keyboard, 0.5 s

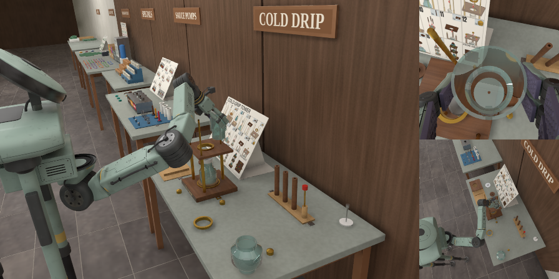R 3 496 1432, 50 79 36, 58 0 -81, 73. Base. Camera 854, -3 38 93, 100 7 0

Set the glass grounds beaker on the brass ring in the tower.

> a44 f20 w40 i1 e9 l1 x8
